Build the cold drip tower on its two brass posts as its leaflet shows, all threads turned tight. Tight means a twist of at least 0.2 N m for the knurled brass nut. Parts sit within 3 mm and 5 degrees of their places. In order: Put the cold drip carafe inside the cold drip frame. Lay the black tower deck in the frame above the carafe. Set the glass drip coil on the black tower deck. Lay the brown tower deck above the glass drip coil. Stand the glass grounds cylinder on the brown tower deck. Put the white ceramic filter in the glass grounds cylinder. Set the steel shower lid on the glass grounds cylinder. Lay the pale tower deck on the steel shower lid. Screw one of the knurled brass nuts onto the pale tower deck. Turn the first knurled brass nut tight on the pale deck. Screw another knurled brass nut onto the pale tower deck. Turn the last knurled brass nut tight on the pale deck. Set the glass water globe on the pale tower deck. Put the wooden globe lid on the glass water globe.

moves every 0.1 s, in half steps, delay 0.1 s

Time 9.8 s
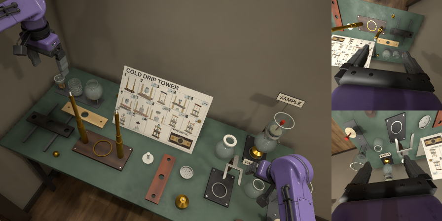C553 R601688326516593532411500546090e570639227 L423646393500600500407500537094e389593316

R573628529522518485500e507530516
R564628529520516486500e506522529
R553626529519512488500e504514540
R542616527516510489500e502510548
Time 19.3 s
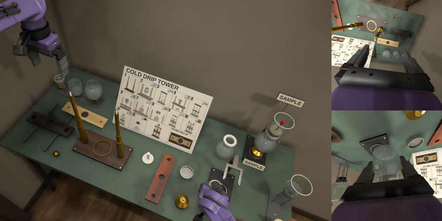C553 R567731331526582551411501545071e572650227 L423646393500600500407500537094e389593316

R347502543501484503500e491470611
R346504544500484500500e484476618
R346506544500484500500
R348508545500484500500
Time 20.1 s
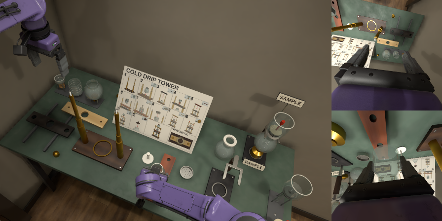C553 R512733346516582555404500528071e561642272 L423646393500600500407500537094e389593316

R352512547500488500500
R352512550500488500500
R352510550502488501500e395528584
R357510553502488501500e396534571
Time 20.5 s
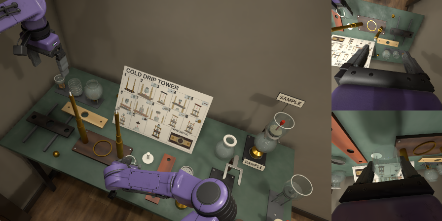C553 R485736355513582556402501521071e544645292 L423646393500600500407500537094e389593316

R369510562502488501500e402536556
R386510575500490500500e404534546
R416510592500492500500e415538534
R442510603502492501500
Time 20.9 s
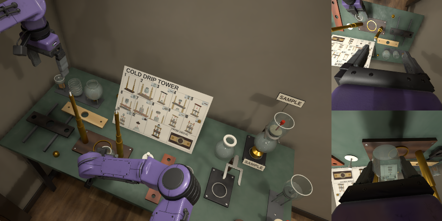C553 R461738366509582556401501515071e525651303 L423646393500600500407500537094e389593316

R470516594502494501500
R486518575
R498518547502498501500
R504514525
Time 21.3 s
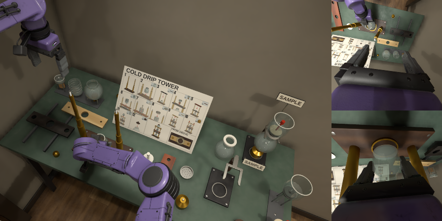C553 R454742381507582556401500512071e512658307 L423646393500600500407500537094e389593316

R506510510
R507504504
hold
hold
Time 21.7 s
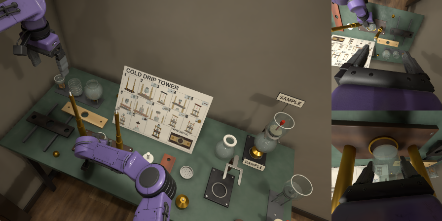C553 R454744383506582557401500511071e510660307 L423646393500600500407500537094e389593316

hold
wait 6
R500500500
R501504498
R501508498
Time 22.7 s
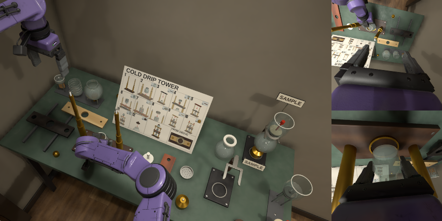C553 R454744383506582557401500511071e510660307 L423646393500600500407500537094e389593316

R502510497
R501512498
R501512498
R500514500
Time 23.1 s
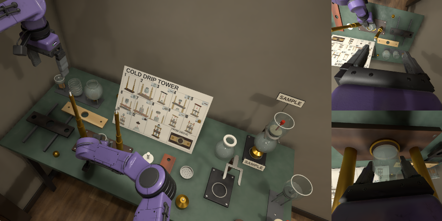C553 R455746383506582557401500511071e510661307 L423646393500600500407500537094e389593316

R500512500
R500512500
R500508500e501510498
R501506498e503512499
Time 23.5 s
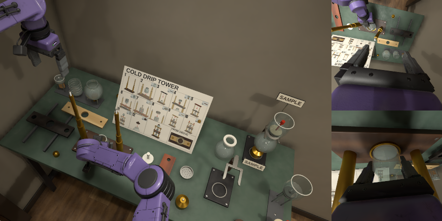C553 R455748383506582557401500511071e510662307 L423646393500600500407500537094e389593316

hold
hold
R500500500
hold
hold
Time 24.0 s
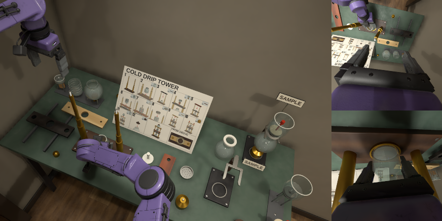C553 R455748383506582557401500511071e510664307 L423646393500600500407500537094e389593316

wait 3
R501500498500500500515 L497508501500504500484
L494522503500512500500
R500496496 L484548507500526500500
R499490495 L472576512499542502500
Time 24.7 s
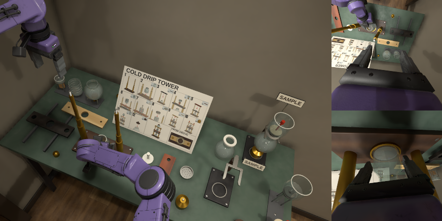C553 R455748383506582557401500511086e510663306 L422648394500600500409500541078e388593317

R497476485 L460606516497558501500
R495462476 L454628519497568501500
R495448465 L451640520499574502500
R493438457 L453644521501578503500
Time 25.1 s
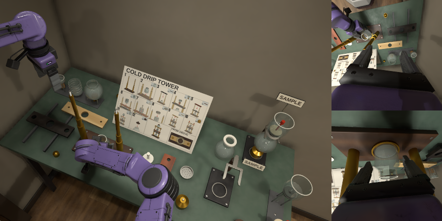C553 R454743380506582557401500511086e512660306 L415668397499600498429501571078e381596322

R496430451 L453646521501578503500
R496424447498500499500e529444489 L455646522500574500500e453560556
R505420447496500500500e536444486 L457648521500570500500e455568557
R516414449493500500500e543438479 L462648522501566498500
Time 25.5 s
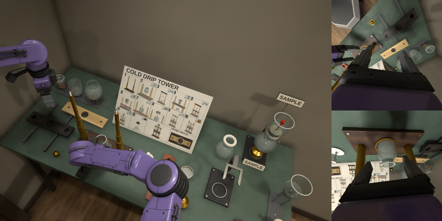C553 R454731371506582557401500511086e517650305 L406694400498600498470501595078e373605331

R535406449488502500500e552434470 L463650520503564499500
R551398449483504502500e564430459 L466648519502560497500
R568390447478504501500e573432448 L467642520502558497500
R574386449477504503500e573434439 L468632518502552497500
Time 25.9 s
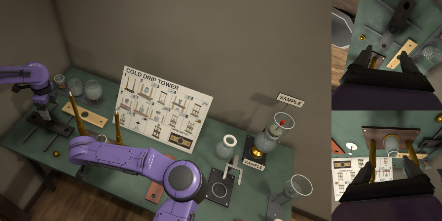C553 R460713362506586551401500512086e526639300 L400721404498600499509501600078e367620341

R577384448476504502500e572442433 L475606515502542497500
R578384446475504504500e565446429 L482576510501530498500
R578384446475504504500e557450427 L491542507503518499500
R579384444475504504500e551454425 L496520502
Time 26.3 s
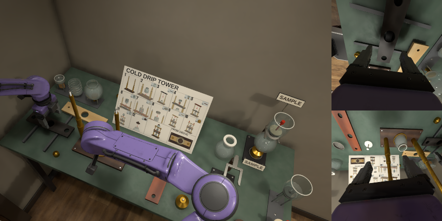C553 R474693352505592538401500514086e540628289 L395740406500600499534501594078e365634346

R578382446476504502500e543460428
R578382446476502502500e534462430 L499502502500500500500
R578382446475502504500e526464432 L499500502
R580382447475504504500e518464434
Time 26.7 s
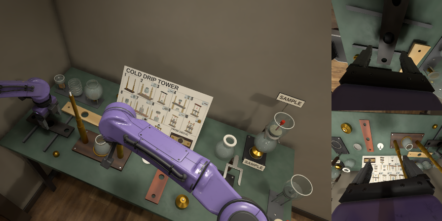C553 R489672343504597525401500516086e549620275 L395741407500600500536500593078e365635347

R580382447475504504500e510464439
R577382448475504504500e502462445
R572388449476504505500e496462451
R566398455479504504500e489464459
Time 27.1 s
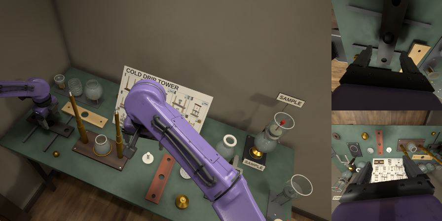C553 R503651334502599510402500518086e552614264 L395741407500600500536500593078e365636347

R554420464483502502500e488470470
R539442474487502502500
R522468485
R510484494496500500500
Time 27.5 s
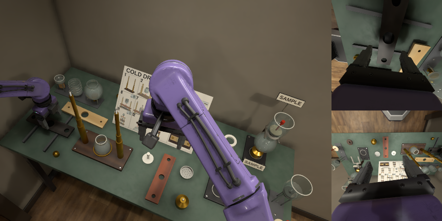C553 R512637327500600501402499520086e551609257 L395741407500600500536500593078e365636347

hold
hold
hold
hold
